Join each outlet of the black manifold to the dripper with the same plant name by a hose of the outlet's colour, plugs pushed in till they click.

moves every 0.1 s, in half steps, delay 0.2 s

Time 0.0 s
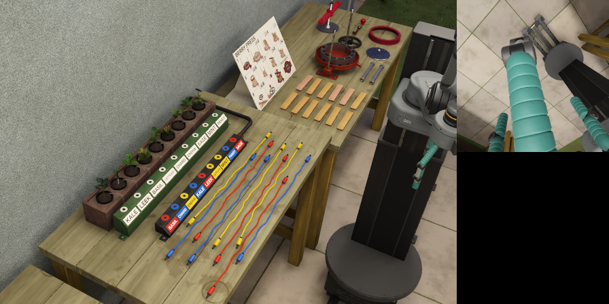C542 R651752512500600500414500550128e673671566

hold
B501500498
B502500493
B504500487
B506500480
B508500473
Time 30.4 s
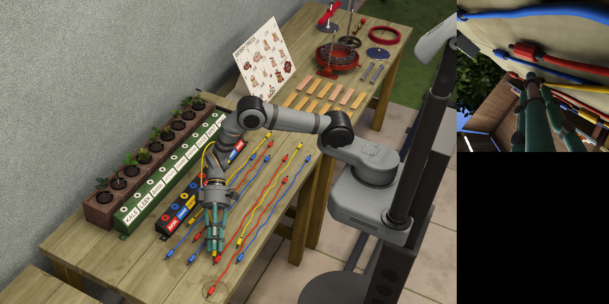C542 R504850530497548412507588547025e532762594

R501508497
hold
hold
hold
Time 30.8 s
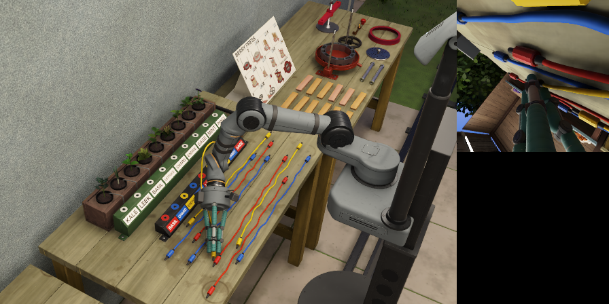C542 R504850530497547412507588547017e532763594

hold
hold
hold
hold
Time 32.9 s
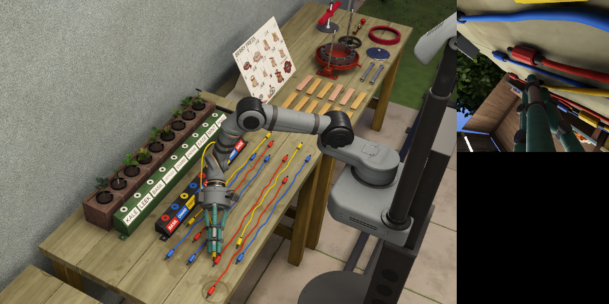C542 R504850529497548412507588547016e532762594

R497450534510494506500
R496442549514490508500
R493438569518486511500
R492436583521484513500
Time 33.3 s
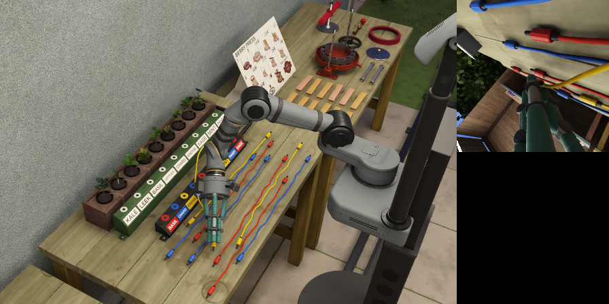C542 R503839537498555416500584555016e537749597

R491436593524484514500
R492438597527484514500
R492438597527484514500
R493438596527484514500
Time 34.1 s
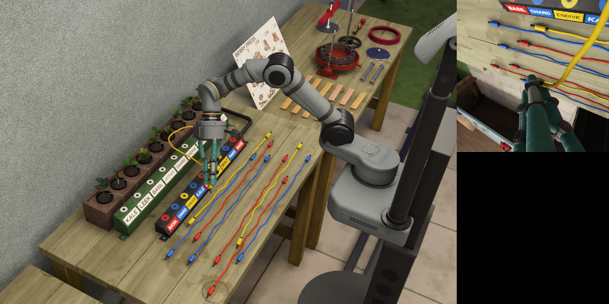C542 R501811577500582443468554578016e554728607

R497460599528482516500
R496468601529482518500
R497480603531482517500
R500488604531480517500
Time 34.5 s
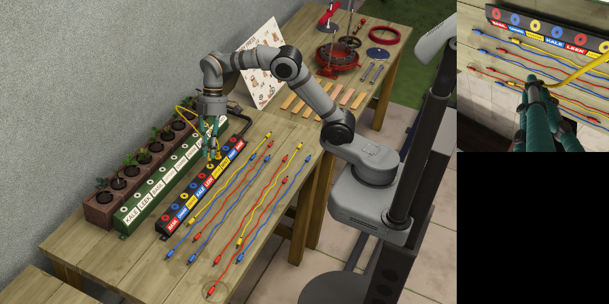C542 R500802599495592461452532582016e559724611

R500492604532480519500
R501496606532482519500
R503498605532482519500
R503498605534482519500
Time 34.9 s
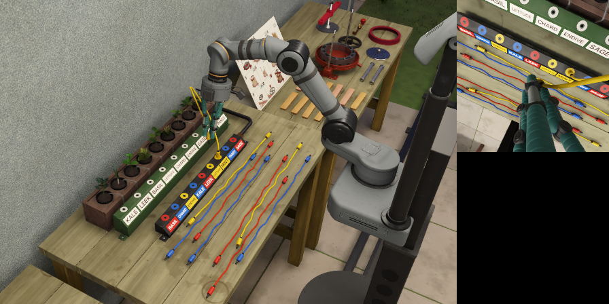C542 R500800622486597482438505578016e565721615

R503498605533482518500
R502498603532480519500
R502500603532480519500
R505504601532482519500
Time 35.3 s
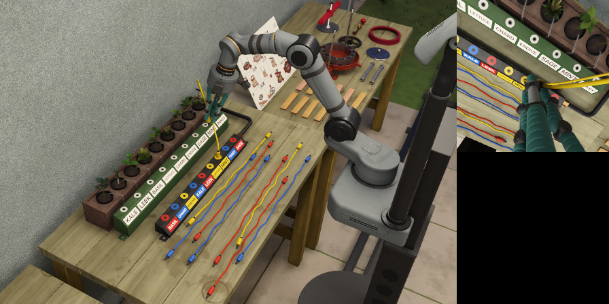C542 R501800645473596503428478566016e573718619

R504512590528484516500
R501522578522488515500
R496540560516492512500
R493552543511494507500
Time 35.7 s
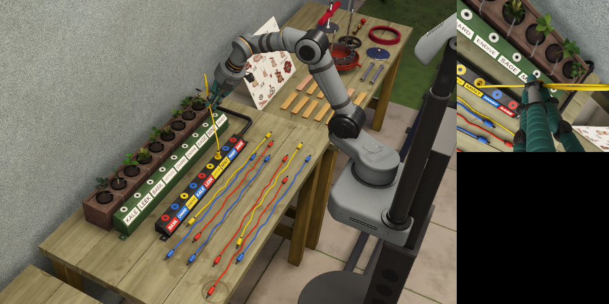C542 R502802666460590518425457550016e580718625

R492562526507496505500
R493568511
R493562504
R492552502
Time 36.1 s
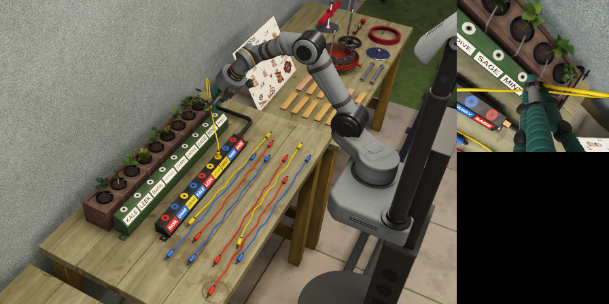C542 R500815673456587522425451544016e577722630

R494536501
R498524501
R500512500
hold
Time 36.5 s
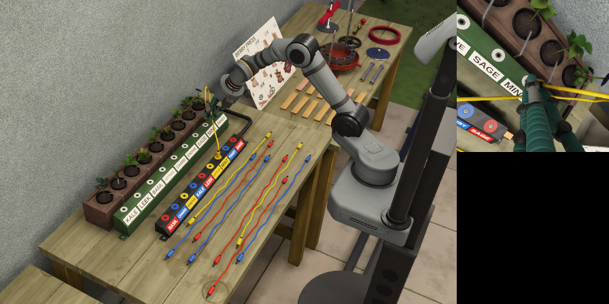C542 R499824673456587522425451545016e573726632

hold
hold
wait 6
R501508502506500499500
R502514503511500498500
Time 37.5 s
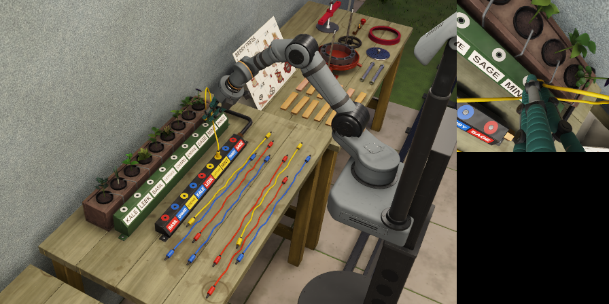C542 R499824673456587522425451545016e573727632

R500516500506500499500
R500512500
R501508502
R500508500
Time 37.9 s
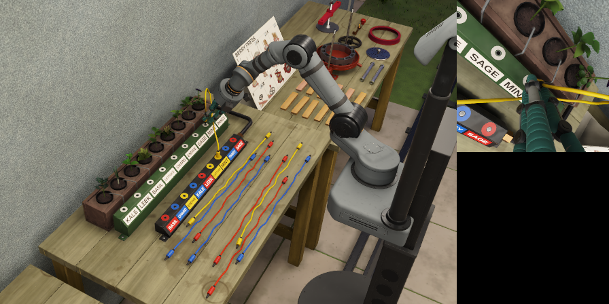C542 R499827673457586526425450542016e571727631

R499510498
R500510500
hold
hold
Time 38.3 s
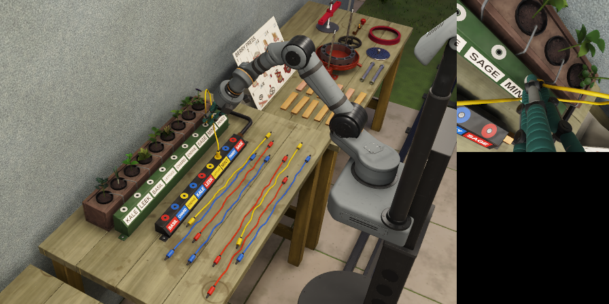C542 R499828673457586526425449543016e570727631

hold
R500520500498500497500
R502534499497500495500
R503544498496500493500
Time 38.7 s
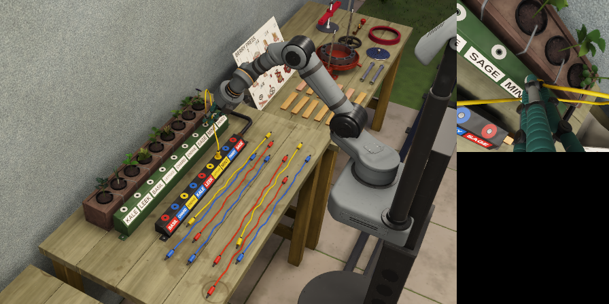C542 R499829673457586526425449542016e570728631

R505544497495500491500
R505546497
R505546497
hold
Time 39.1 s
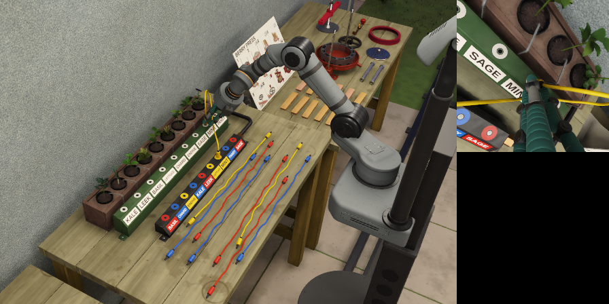C542 R499830673457586526425449542016e569729632

hold
hold
hold
hold
hold
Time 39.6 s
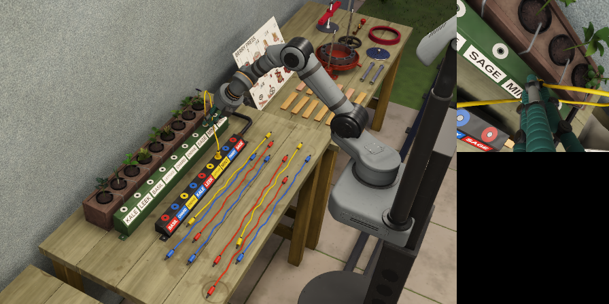C542 R499831673457586526425450542016e569730632

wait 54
R503520498497502495500
R500506500499500498500
R500500500500500500500
R500496500500500500512
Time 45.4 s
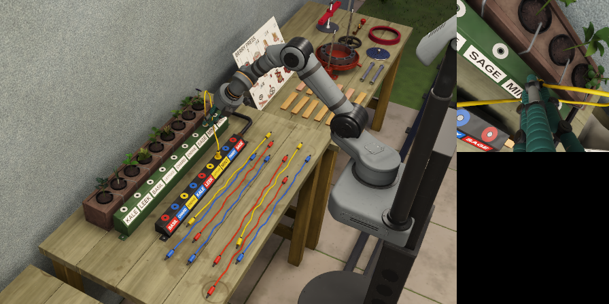C542 R499831673457586526425450542016e569729632

hold
hold
hold
hold
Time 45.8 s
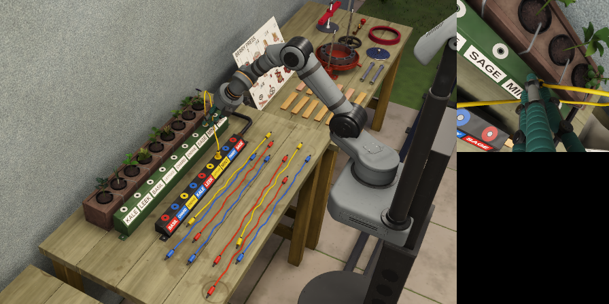C542 R499831673457586526425450542026e569729632

R503496498
R505488497
R510476494
R516464491
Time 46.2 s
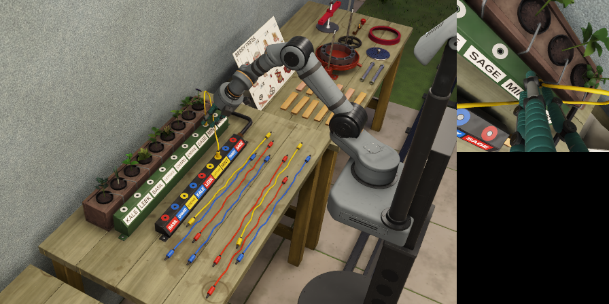C542 R500830673457586526425450542028e570728631

R524452486501498495500
R533446481503494489500
R543446475504488484500
R554452469505482476500
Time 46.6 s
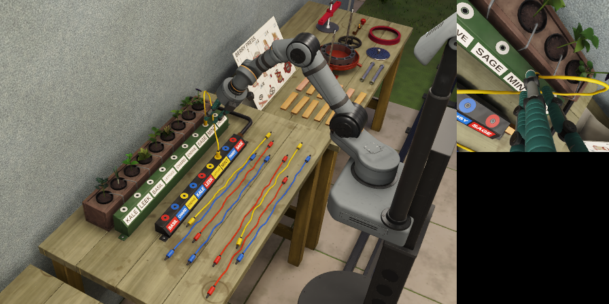C542 R504821671459587526423451541028e577721627

R561462465509476467500
R564472463510472462500
R564482463510472457500
R565488465511470455500
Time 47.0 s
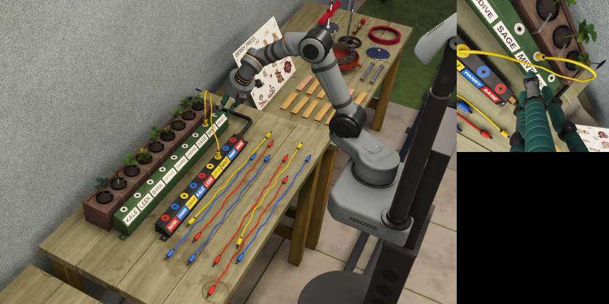C542 R516811664472592526410465526028e583714620

R558498469513470455500
R548508472512470456500
R540518477511470455500
R533528481512470454497
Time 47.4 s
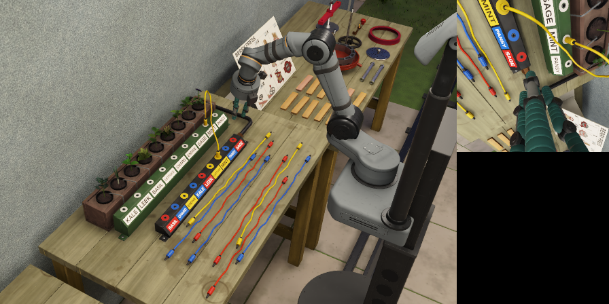C542 R529809656496595530400495502028e581713614

R529536483513468455500
R526540485512468456500
R524540486512470456500
R524540486513470458500
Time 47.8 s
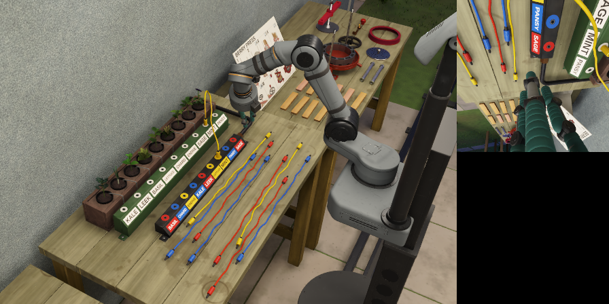C542 R537815652519590540406528480025e569718609

R523540484513470458500
R527542487513470458500
R527546491511470459500
R530550499510472462500
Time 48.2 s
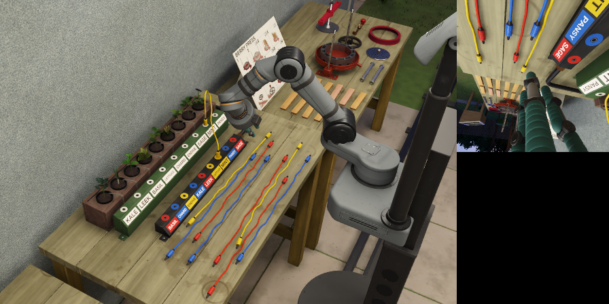C542 R542824649535576554427559464025e555727603

R532552507509474464500
R532552511509476467500
R530548512507480473500
R526540513506484478500
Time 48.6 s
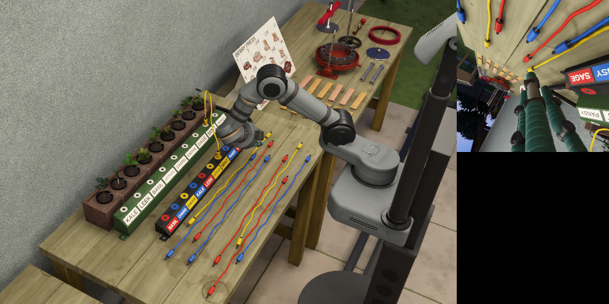C542 R549835650542560568456579457025e543741597

R519528512503488485500
R511518507501492490500
R506508503
hold
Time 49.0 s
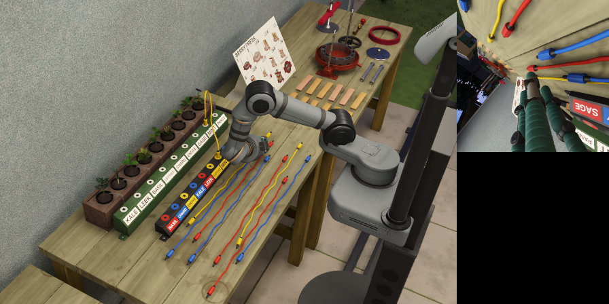C542 R554843652543550575474586457025e538750596

R500500500
hold
R501502502
R504504507
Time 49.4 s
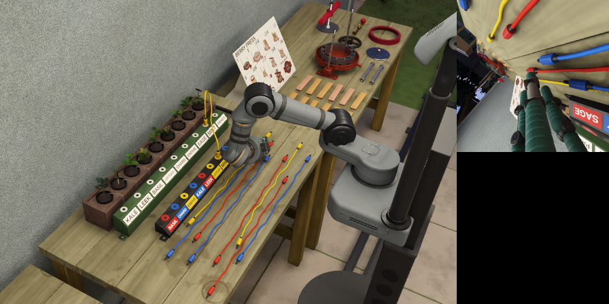C542 R554844652543550575475587457025e538750596

R508506514
R513510527502500499500
R518514536502502499500
R520518535502502499500
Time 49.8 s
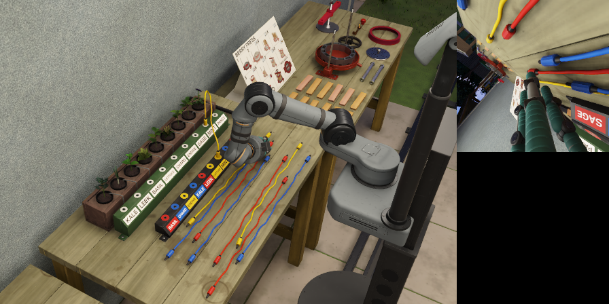C542 R556845656543549576476587457025e538752599

R517518529
R511518519502500499500
R507518512
R504514507
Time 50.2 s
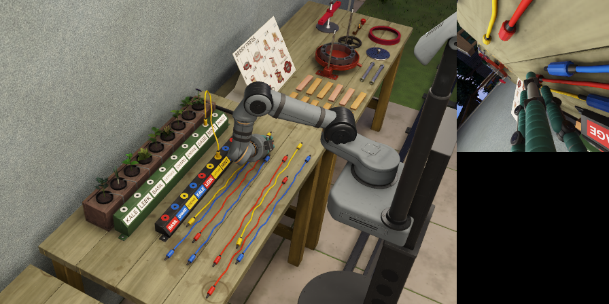C542 R560849662545548575476588458025e538756605

R503508505500500500481
R503510505
R503512505
hold
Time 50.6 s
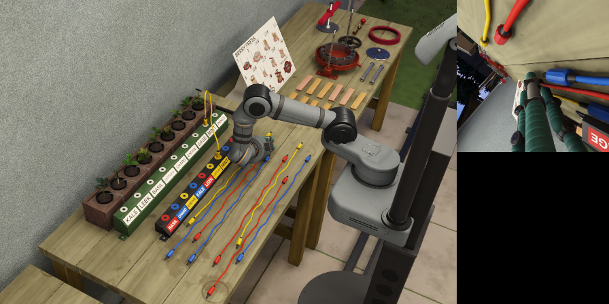C542 R560850662545547576476588459020e537758605

hold
hold
hold
hold
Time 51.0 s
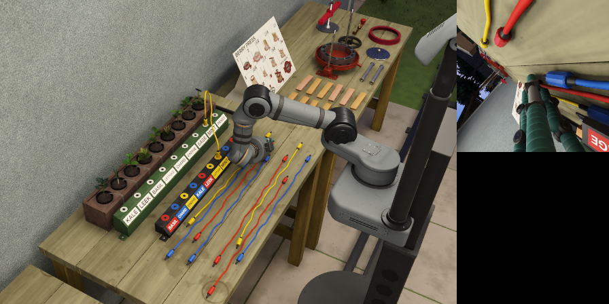C542 R560851662545547576476588459017e537758605

hold
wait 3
R500502507498500504500
R500492507496502505500
R498478504495504507500
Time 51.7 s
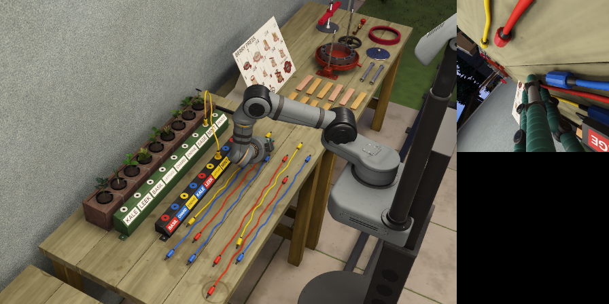C542 R560851663545547576476588459016e538757605

R495466499495508512500
R489458497495514519500
R485454497492518526500
R476454495488522530500
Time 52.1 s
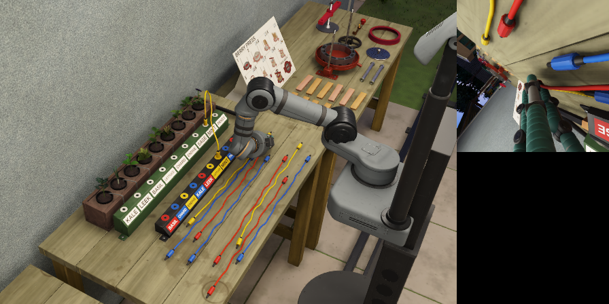C542 R559845663544554572467584457016e543747608

R473456493486524536500
R468460493484526540500
R468462493485528541500
R471464494485528541500
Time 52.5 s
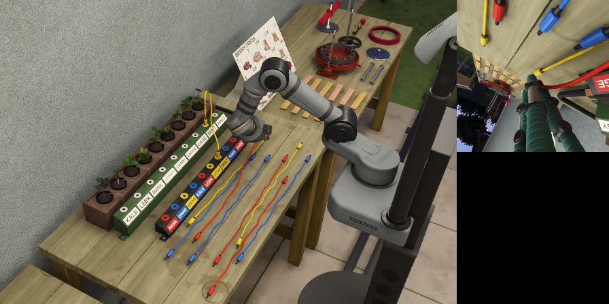C542 R554835662539571559440568458016e555730612

R473464493483528542500
R474466492483528542500
R475468493483528542500
R474474494483528542500
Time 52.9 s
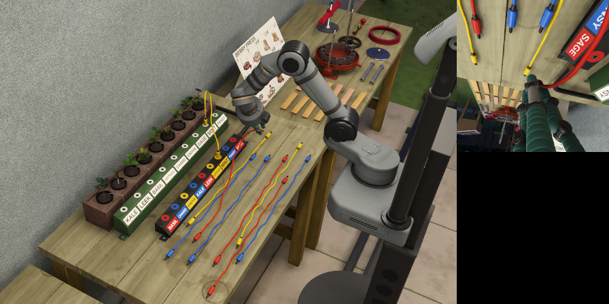C542 R547827660524587542414539467016e570719616

R472478495483528542500e563480521
R472486500482528541500
R472492500483528542500
R470500501483528542500
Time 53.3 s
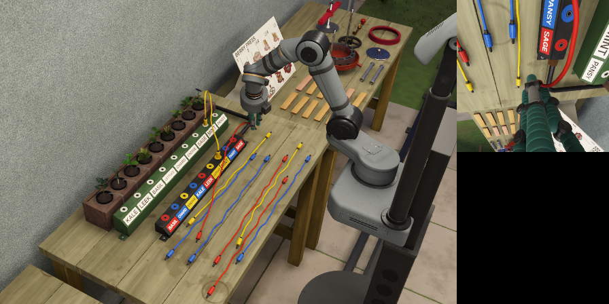C542 R541821659502596528401506485016e583714620

R469504499483526542500
R469510502483526542500
R470514504484526540500
R472522504486520531500
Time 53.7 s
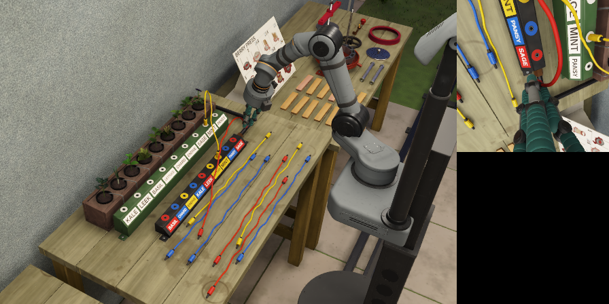C542 R534821659476595519404474507016e592713624

R477532504489516525500
R481536504492510518500
R487534501495506512500
R492528498
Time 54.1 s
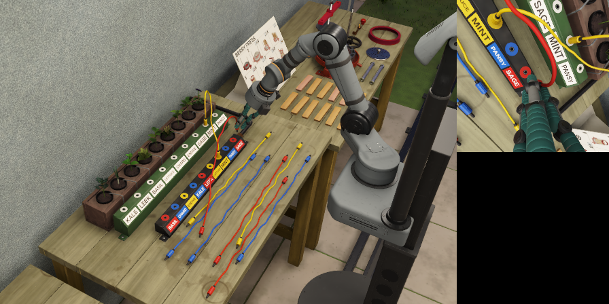C542 R529826661458589516414455525016e595718630

R495522499
R496514498
R499506498
hold
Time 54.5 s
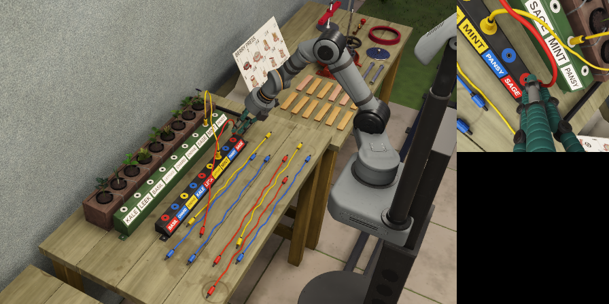C542 R527831662455588516416452527016e595723632

hold
hold
hold
hold
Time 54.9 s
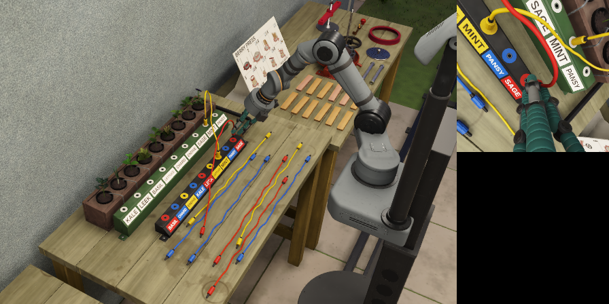C542 R527832661455588515416452527016e595723632

hold
hold
hold
hold
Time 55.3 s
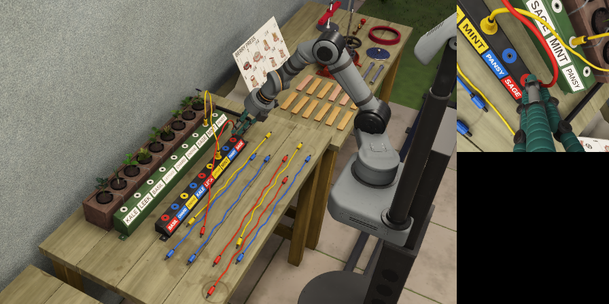C542 R527832661455588515416452527016e595723632

R500508500
R499514503
R499514503
R500514500
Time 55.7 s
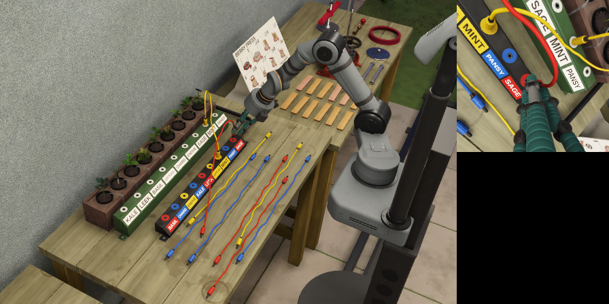C542 R527833661455588515416453526016e594724633

R502514499499500498500
R502518499
R502522499499500498500
R503526498498500497500
